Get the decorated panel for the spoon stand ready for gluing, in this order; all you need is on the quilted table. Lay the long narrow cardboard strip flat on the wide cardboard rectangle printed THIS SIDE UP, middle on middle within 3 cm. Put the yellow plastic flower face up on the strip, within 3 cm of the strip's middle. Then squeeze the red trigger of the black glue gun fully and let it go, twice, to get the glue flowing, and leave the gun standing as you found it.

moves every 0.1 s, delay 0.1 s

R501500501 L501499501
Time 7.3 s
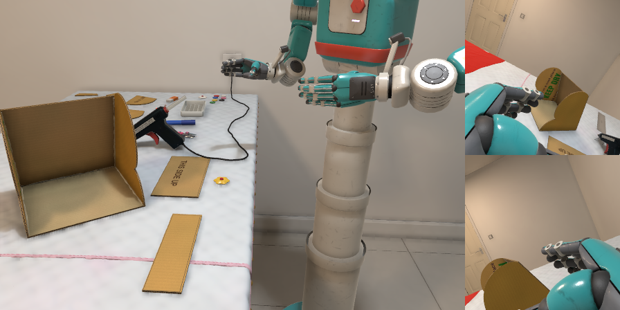C523 R503548482444507417419475553063t510492581i514569582m503570583r492570580l481569568e550515533 L537537404448516584585502553064t510508581i514431582m503430583r492430580l481431568e615508394

Rm500499500
Ri499500500m500487499r500493501l500499501
Rt500500499i497500499m500471490r500472496l501484505
Ri496500498m501463475r501460481l504464497
Rt500500498i497500498m501473471r502466465l505459479
Rr502483468l503474470
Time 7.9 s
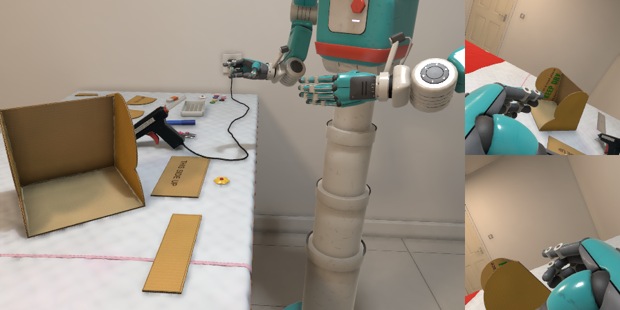C523 R503548482444507417419475553046t510493580i510568582m504530557r493527555l486528558e550515533 L537537404448516584585502553064t510508581i514431582m503430583r492430580l481431568e616508394

Rr501497481l501492475
Rm501499495r500500494l500500490
hold
R500500500l500500498
R499501495499497500500m500500499l500501498
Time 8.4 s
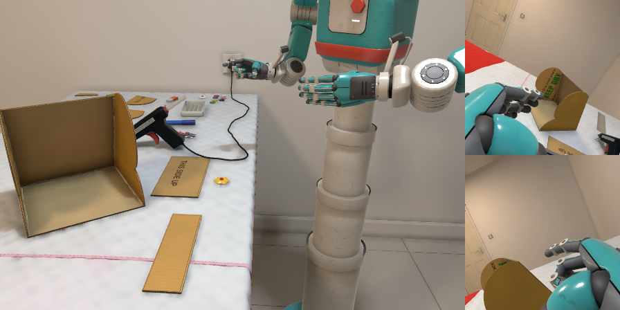C523 R503548481445507417419475552046t510493579i510569580m504529550r493526544l486525541e550515533 L537537404448516584585502553064t510508581i514431582m503430583r492430580l481431568e616508394

R499503486498493499500e498507495
R498506475497489497500e497511490 L500500501
R496508464497486496500e495515485
R496509454498482496500e491519481
R496510446499479495500e488521477
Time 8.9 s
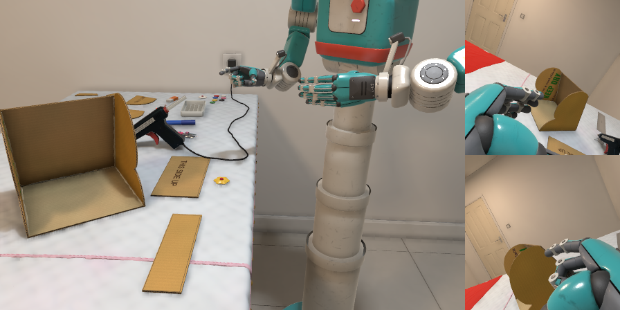C523 R502552463467506406407482531046t510493579i510569580m504529549r493526544l486526540e548521527 L537537404448516584585502553064t510508581i514431582m503430583r492430580l481431568e615508394

R496510440500476494500e485521472
R496510435503475493500e482521467
R496509431507474492500e479519462
R495507430511475493500e475516458
R493504432515478494500e472511454
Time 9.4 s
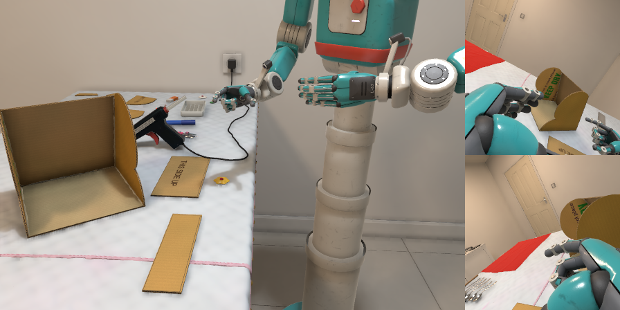C523 R501556430508515402401493491046t510493579i510569580m504529549r493526544l486526540e538532509 L537537404448516584585502553064t510508581i514431582m503430583r492430580l481431568e616508394

R489500436519482495500
R485496442522487496500e470499451
R481490450524492498500e470493451
R477484458525498500500e472487453
R475479467524503502500e474481455
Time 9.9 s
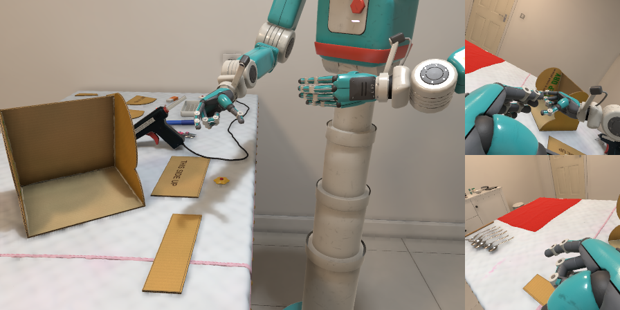C523 R492553399528554421404508472046t510493579i510569580m504529549r493526544l486526540e523531483 L537537404448516584585502553064t510508581i514431582m503430583r492430580l481431568e616508394

R473473475523507503500e477477459
R473469482520511505500e480475463
R475466489517514506500e484475468
R478466494514514506500e487476473
R482469498510513505500e490478478
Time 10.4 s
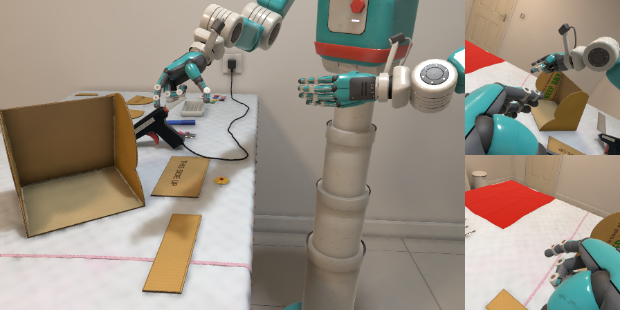C523 R479539392509577437400505492046t510493579i510569580m504529549r493526544l486526540e514519466 L537537404448516584585502553064t510508581i514431582m503430583r492430580l481431568e616507394

R487473501507511504500
R491480502505509503500
R495488502503505502500
R499495502501502501500
hold
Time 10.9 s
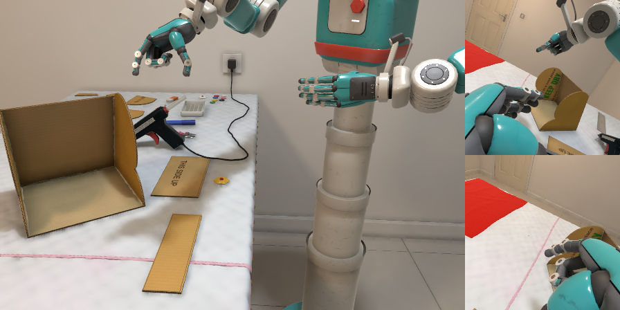C523 R474531391497582443400500506046t510493579i510569580m504529549r493526544l486526540e512513461 L537537404448516584585502553064t510508581i514431582m503430583r492430580l481431568e616507394

hold
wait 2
R500499503
R501499504
R501499504
hold
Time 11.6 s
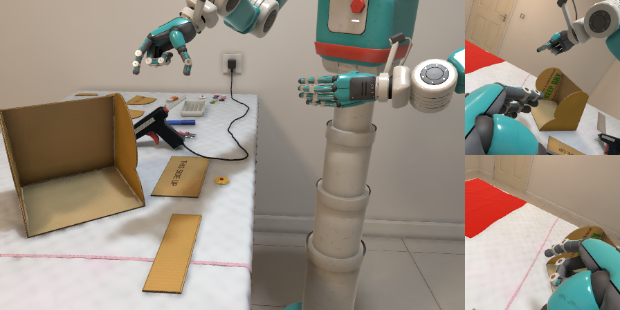C523 R474531392497582443400500506046t510493579i510569580m504529549r493526544l486526540e512514461 L537537404448516584585502553064t510508581i514431582m503430583r492430580l481431568e616507394

hold
hold
R500501502 L501501502
R500505502e502507497 L501506502e498506498
R501511502e504514496 L500511502e498511497
R501516502e505519495 L500516501e498516497
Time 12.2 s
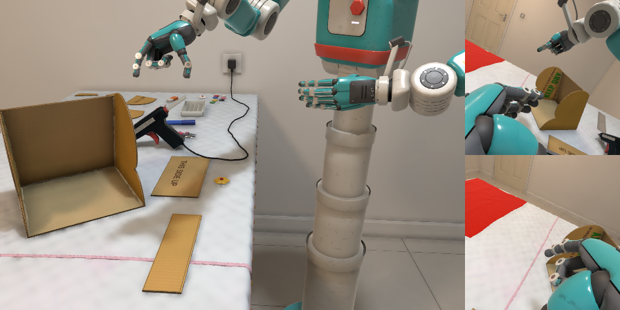C523 R474534392497582443400500506046t510493579i510569580m504529549r493526544l486526540e513517461 L537540404448516584585502553064t510508581i514431582m503430583r492430580l481431568e616510394

R501520502e505521496 L500520501e497519498
R500524502e505523496 L501524502e497522499
R500525502e505523496 L500525502e497523499
R501524502e504523497 L500524502e497523499
R501522502e502522497 L500521502e498521498
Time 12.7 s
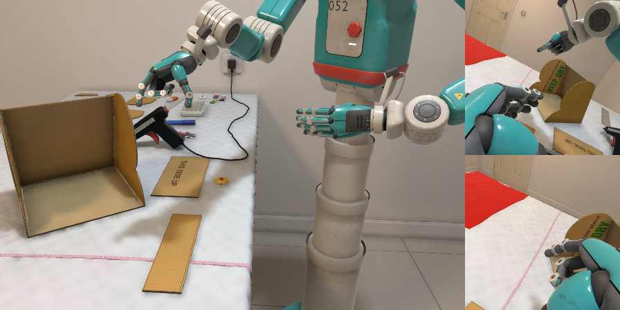C523 R474546392497582443400500506046t510493579i510569580m504529549r493526544l486526540e516529459 L537552404448515584585502553064t510508581i514431582m503430583r492430580l481431568e615521393

R500520502e502521497 L501520502e498521498
R500519502e501521497 L501519501e499520498
R501520502e501521497 L501520501e498521498
R501520502e501521497 L500520502e498520498
R500520502e502521497 L500521502e498521498
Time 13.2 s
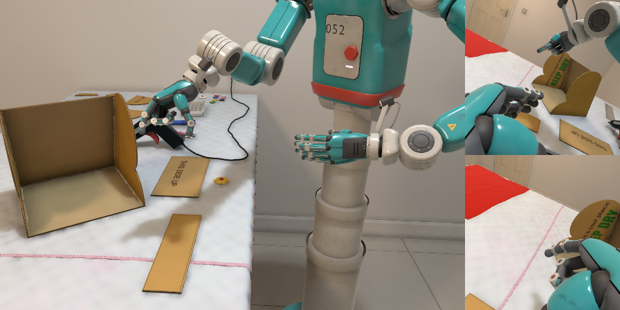C523 R474558392497582443400500506046t510493579i510569580m504529549r493526544l486526540e517542459 L537564404448516584585502553064t510508581i514431582m503430583r492430580l481431568e615531393

R500520502e501521496 L500520502e498521498
R500521502e501521497 L500521501e498521498
R501520502e501521497 L500520501e498520498
R501520502e502521497 L501520502e499521499
R501519502e501521496 L501519502e499520499
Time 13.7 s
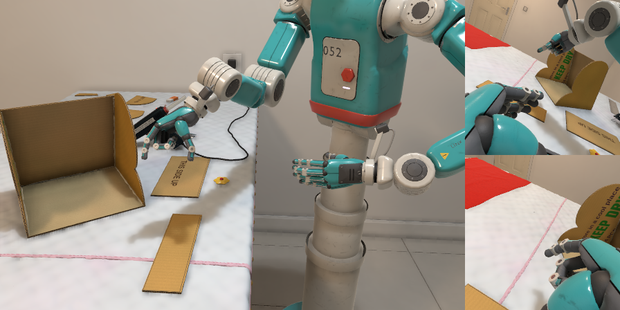C523 R474569392497582443400500506046t510493579i510569580m504529549r493526544l486526540e518554458 L537576404448516584585502553064t510508581i514431582m503430583r492430580l481431568e614542392

R500519502e501521496 L500520502e498520498
R500520502e501521496 L500520501e498520498
R500520501e501521496 L500519501e499520498
R500520502e501521496 L501520502e499521498
R501520502e502522496 L501521502e498521498
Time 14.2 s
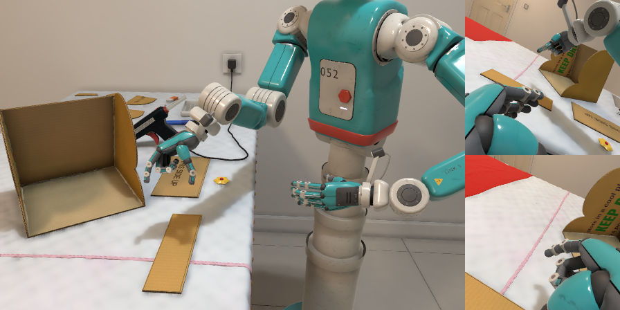C523 R474579392497582443400500506046t510493579i510569580m504529549r493526544l486526540e519566457 L537585404448516584585502553064t510508581i514431582m503430583r492430580l481431568e614552391

R501520502e502522496 L501520502e498521498
R500520502e502521496 L500520501e498521498
R500518502e502520495 L500518501e498520498
R501514501e502519495 L500515502e500517497
R501509502e502515494 L501510502e500512497
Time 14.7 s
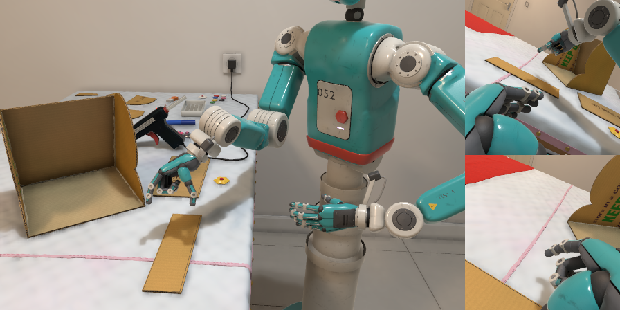C523 R474590392497582443400500506046t510493579i510569580m504529549r493526544l486526540e521577455 L537596404448516584585502553064t510508581i514431582m503430583r492430580l481431568e614562390

R500504502e502507495
hold
hold
R501500501
hold
L500500501
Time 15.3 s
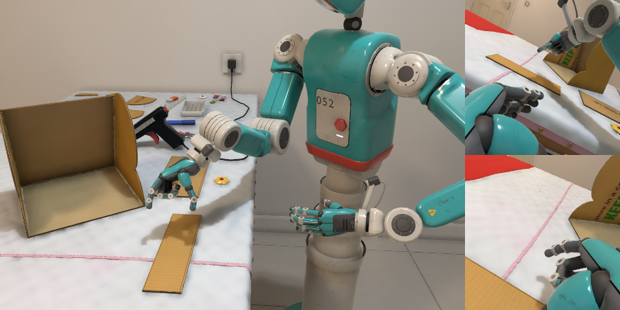C523 R474590392497582443400500506046t510493579i510569580m504529549r493526544l486526540e522579454 L538596404448516584585502553064t510508581i514431582m503430583r492430580l481431568e614564390

R501504501
R503518499e496502505
R505532497e493504509
R505539497e491503509
R504537497e492500505
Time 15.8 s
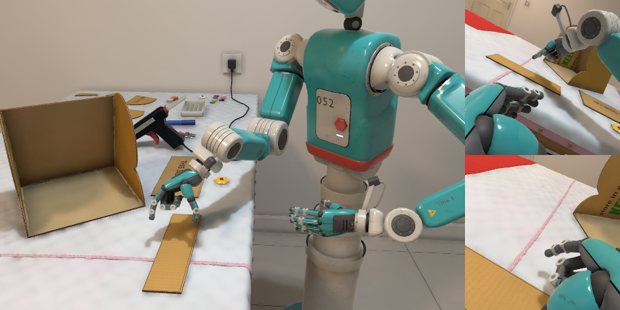C523 R476599391497582443400500506046t510493579i510569580m504529549r493526544l486526540e520581457 L537597404448516584585502553064t510508581i514431582m503430583r492430580l481431568e614564390

R502528499e492498502
R501518501e493498501
hold
R501504502
hold
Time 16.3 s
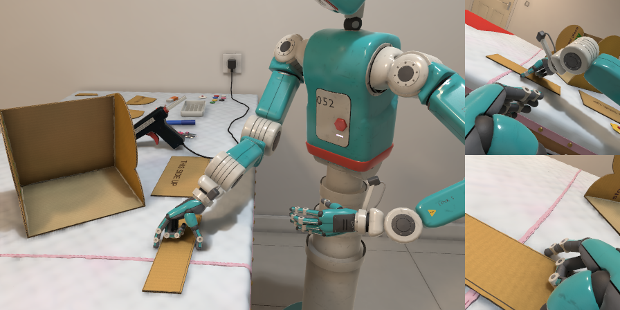C523 R476609390497582442400500506047t513492579i511570580m504529549r493526544l486526540e517581459 L538596404448516584585502553064t510508581i514431582m503430583r492430580l481431568e614564390

Rt496500501
Rt496501500i498499499
Rt496505497i498495497
hold
Rt496507497i498493497
Rt496507497i498492497
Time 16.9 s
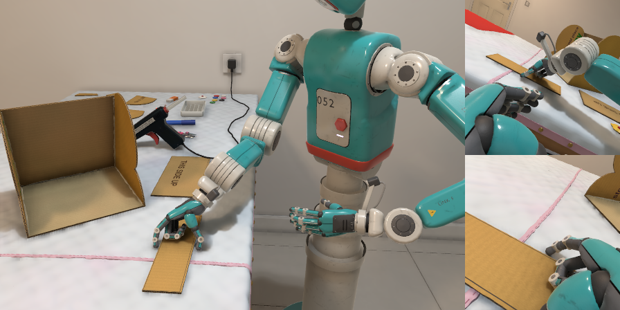C523 R476610390497582443400500506045t513494577i511569577m504529549r493526544l486526540e517581458 L537597404448516584585502553064t510508581i514431582m503430583r492430580l481431568e614564390

Rt497507496i499492496
Rt497506497i499498501
Rt498503500i499496501
Rt499506501i500490500m500500499r500500499l500500499
Rt499508500i500487498m500500498r500500498
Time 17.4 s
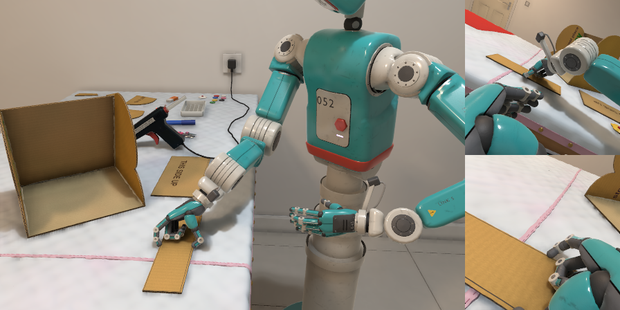C523 R476610390496582443400500506036t512501574i511564574m504529549r493526544l486526540e517581458 L538596404448516584585502553064t510508581i514431582m503430583r492430580l481431568e614564390

R500501501l501500498
R501495501i500489499m500500498r500500498
R501488501m500500498r500500498l501500498e494497502
R501476505m500500498e488497507
R501467511e484498511
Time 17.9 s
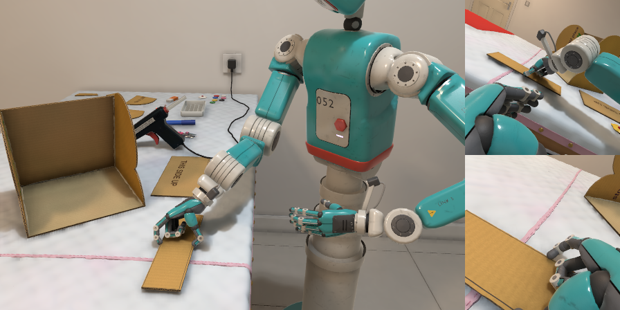C523 R476605390497582443400500506036t511500574i510563574m504529546r493526541l486526537e515580460 L537597404448516584585502553064t510508581i514431582m503430583r492430580l481431568e614564390

R505469525m500500498r500500498l500500498e486505522
R508477542
R510485553
R510488556m500500498r500501498l500500499
R508491557
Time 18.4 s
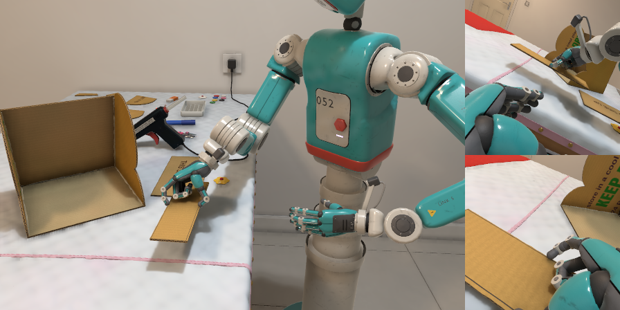C523 R480595408497582443400500506036t511500574i510563574m504529544r494526539l486526535e511587478 L537597404448516584585502553064t510508581i514431582m503430583r492430580l481431568e614564390

R505494558
R500498558e502498556
R496502558e503491559
R492506557
R488509555
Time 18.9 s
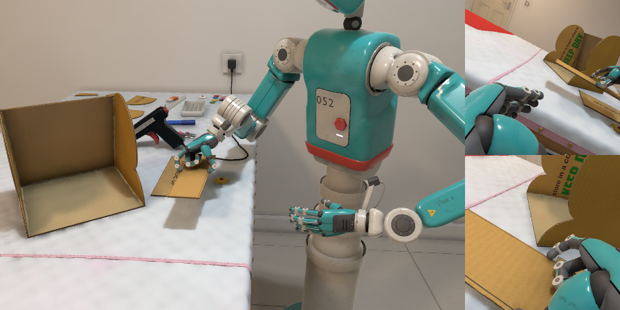C523 R479594441497582443400500506036t511500574i510563574m504529542r494527537l486526534e514585508 L537597404448516584585502553064t510508581i514431582m503430583r492430580l481431568e614564390

R484512552
R482514550
R483514542
R486512532
R491508520
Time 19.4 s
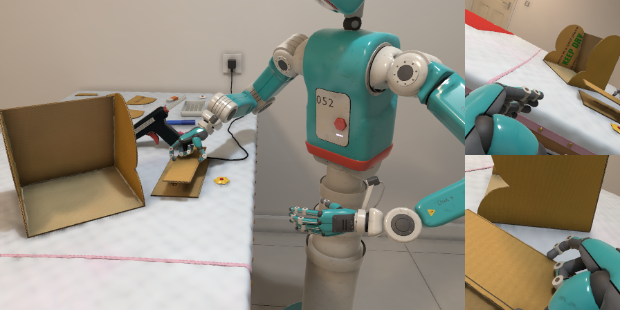C523 R471600462497582443400500506036t511500574i510563574m504529542r494527537l486526534e520574527 L537596404448516584585502553064t510508581i514431582m503430583r492430580l481431568e614564390

hold
hold
hold
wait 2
R501499500
R501499499
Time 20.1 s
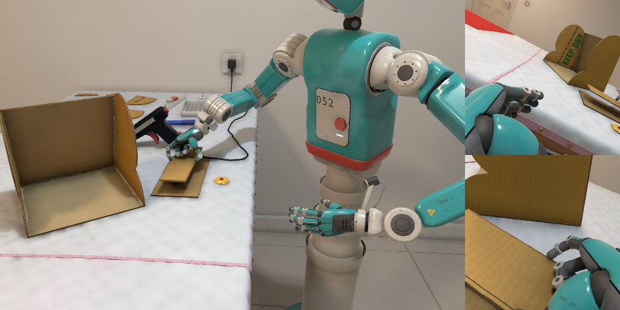C523 R469601465497582443400500506036t511500574i510563574m504529542r494527537l486526534e520573528 L537596404448516584585502553064t510508581i514431582m503430583r492430580l481431568e614564390

hold
hold
hold
R501509501
R501517501
R501517501500499500500
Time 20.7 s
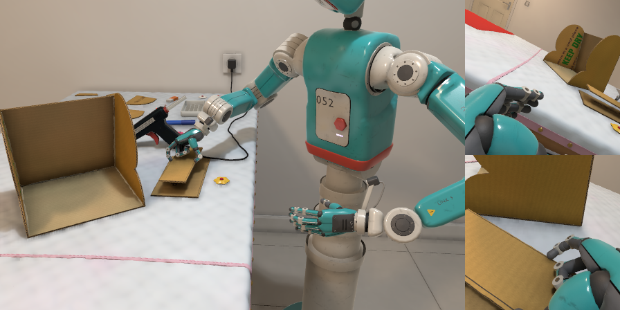C523 R470604465497582443400500506036t511500574i510563574m504529542r494527537l486526534e521574527 L537597404448516584585502553064t510508581i514431582m503430583r492430580l481431568e614564390

R501512501
R501506501
R501502501
hold
hold
Rt500504500i500495500
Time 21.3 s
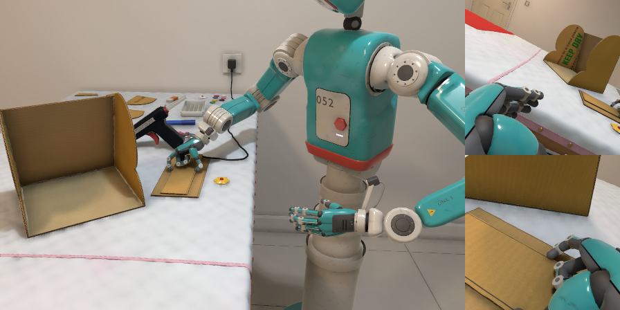C523 R470608465497582443400500505036t511500574i510563574m504529542r494527537l486526534e522575527 L537597404448516584585502553064t510508581i514431582m503430583r492430580l481431568e614564390

Rt499500500i499500500
Rt501498502i500502502
Rt501496503i500505504
Rt501492506i501508506m500500502r500500501l500500501
Rt499494504i500506504m500500504l500500502
Rt498496502i500502502m500500504r500499504
Ri500498501m500500504
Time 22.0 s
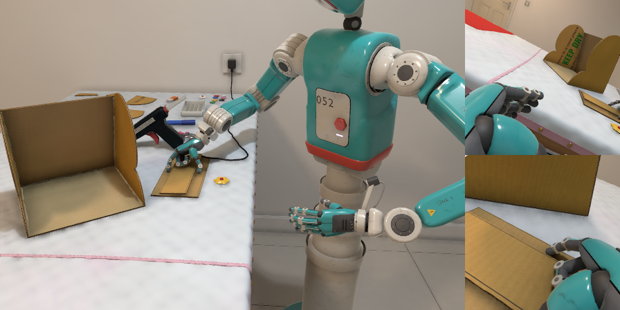C523 R470608465497582443400500505048t512493579i510572580m504529546r494527539l486526536e522575527 L537597404448516584585502553064t510508581i514431582m503430583r492430580l481431568e614564390

Rm500500503r500500502l501499502
Rt497499500r500500503l500499503
Rr500500501l500500501
Ri499499500r500500501l500500501
Rr500500501l500500501
Rt497501501
hold
R501499501
R501493500
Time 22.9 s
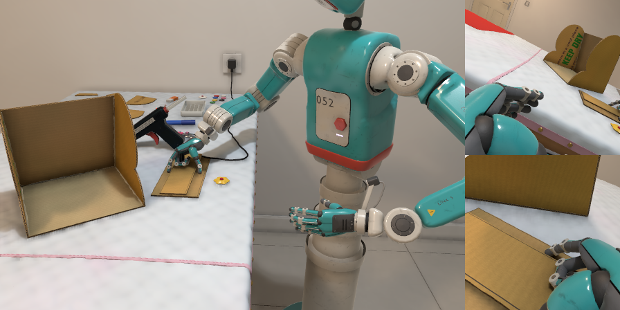C523 R470608465498582443400501505048t510491580i510569580m504529549r494526544l486525539e522575527 L537597404448516584585502553064t510508581i514431582m503430583r492430580l481431568e614564390

R502485500t497502500
R508476498t500501499e497492506
R515473496500499501500t501500499e498491507
R515480496500493501500t502499499e496489508
R511491497499486500500
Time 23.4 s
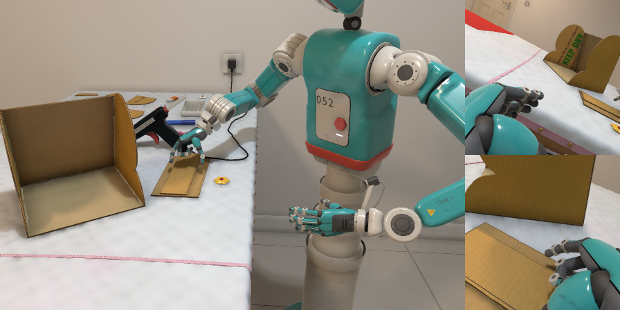C523 R474599464498582443400500503046t509493580i510569580m504529549r494526544l486525539e521571530 L537597404448516584585502553064t510508581i514431582m503430583r492430580l481431568e614564390

R509497497499483500500
R510498497500482500500
R514499496500482500500
R517500495500482500500
R519500495500482500500
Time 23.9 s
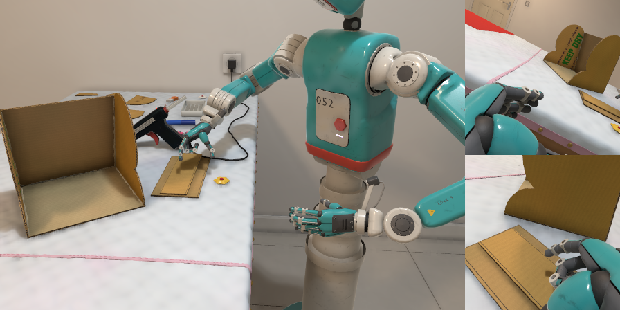C523 R480597462516582445404500473047t510492579i510569580m504529549r494526544l486525539e517562534 L537596404448516584585502553064t510508581i514431582m503430583r492430580l481431568e614564390

R519499494500482500500
R519500494500482500500
R519500494500482500500
R520500494500483500500
R519500494500484500500
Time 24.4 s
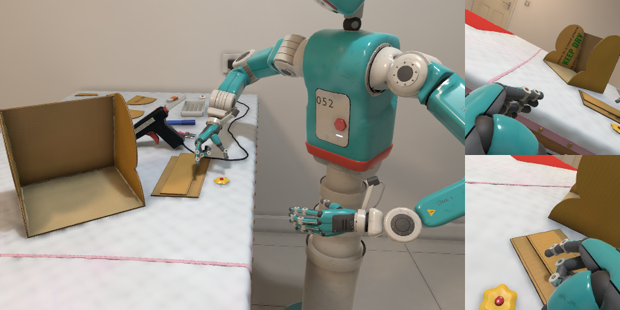C523 R490598459532582453418500443047t510492579i510569580m504529549r494526544l486525539e511553534 L537597404448516584585502553064t510508581i514431582m503430583r492430580l481431568e614564390

R512499497500489500500
R505499499
hold
hold
hold
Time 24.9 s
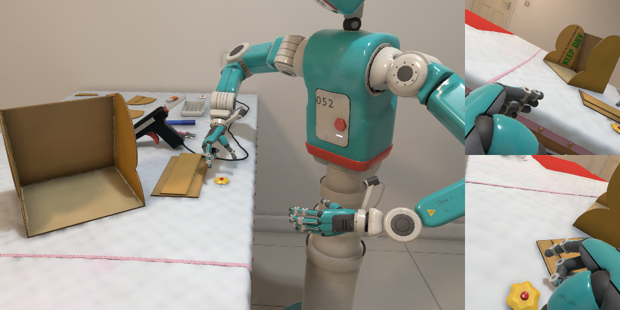C523 R494598457538582457425500433047t510492579i510569580m504529549r494526544l486525539e508551533 L537597404448516584585502553064t510508581i514431582m503430583r492430580l481431568e614564390

R500499501
Re506510501
Re512518503
R501499501e514522501
Rt500501500i500499499e514522499
R490501500t500505497i500496497e502514495
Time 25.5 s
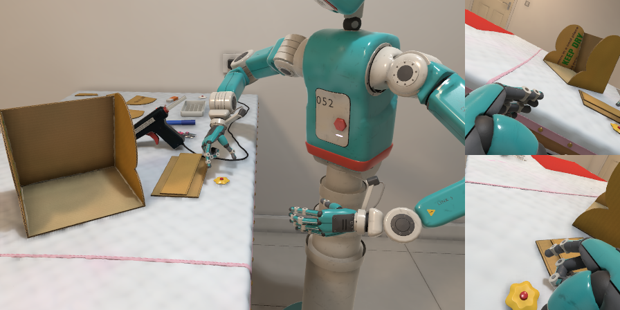C523 R494598458538582457425500433047t510492579i510569580m504529549r494526544l486525539e514559533 L537596404448516584585502553064t510508581i514431582m503430583r492430580l481431568e614564390

R474504500i500496497
R460506500t500504496i500496496e474492487
R453506500t500504500i500497500e476501482
R457510500t501515500i501484499m500500499r500501499l500501499
R469515500t500502499i500498499m500500501r500501500l501500500
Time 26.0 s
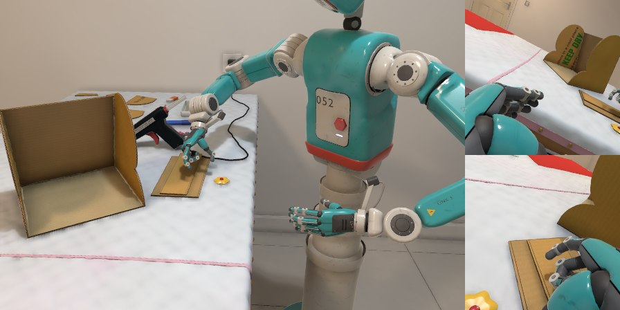C523 R475601457539582457425500433033t510501577i510560577m504529548r494526543l486526539e505561526 L537597404448516584585502553064t510508581i514431582m503430583r492430580l481431568e614564390

R482517500t500514499i501487498m500500499r500500499l500500499
R491515499t500493499i500508499m499500500
R497509498t500494498i500507499m500500501r500500501l500500501
R500503496t500491498m500500501r500500501l500500501
R501500494t500495498
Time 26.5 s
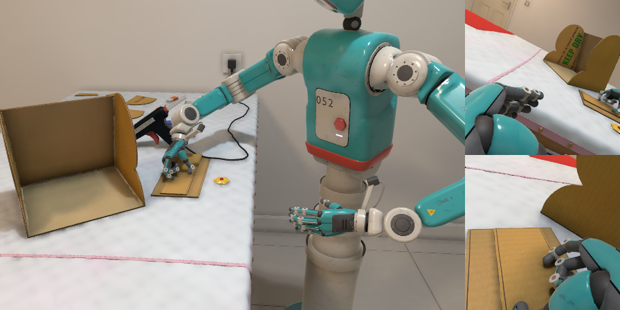C523 R469608456538582457426500433034t511501575i510562575m504529549r494527544l486526539e504568521 L537597404448516584585502553064t510508581i514431582m503430583r492430580l481431568e614564390

R501500494t499497499
R500499494t499498500
R500499494
hold
hold
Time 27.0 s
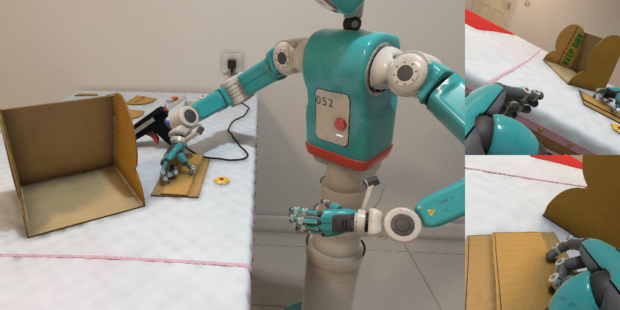C523 R469608453538582457426500433038t510498574i510563575m504529549r494527544l486526539e503569519 L537597404448516584585502553064t510508581i514431582m503430583r492430580l481431568e614564390

hold
Rt500501500
R501500500
R501502499
R501503499500501500500t499501500
R501502498
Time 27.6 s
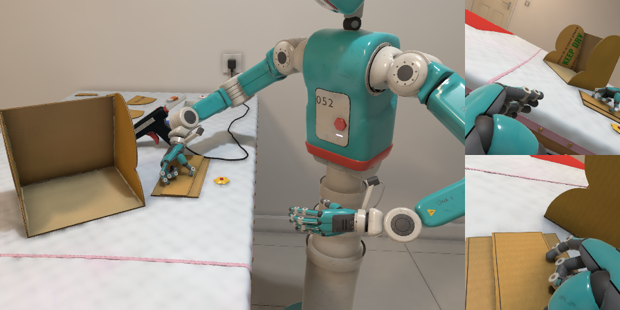C523 R469608452538582457425500434037t511499574i511562575m504529549r494527544l486526539e503569518 L537596404448516584585502553064t510508581i514431582m503430583r492430580l481431568e614564390

R501501496
R501501495i499500500
R501501495
R501501495t498501501
R501501496
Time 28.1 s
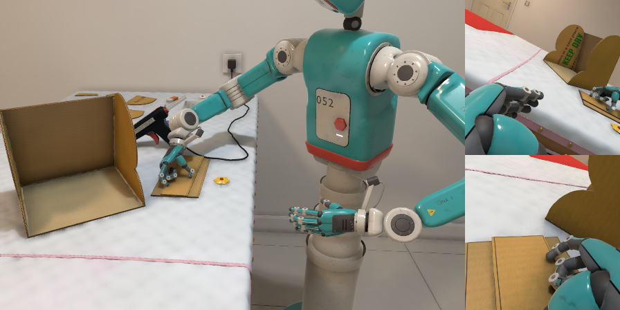C523 R469608449538582457425500434036t511499574i510562575m504529549r494527544l486526539e503570517 L537597404448516584585502553064t510508581i514431582m503430583r492430580l481431568e614564390

hold
Ri499501501
hold
hold
hold
Rt499501500
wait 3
Rt499500500i499500500
Rt499500500
R502501501500500500500t500499500
hold
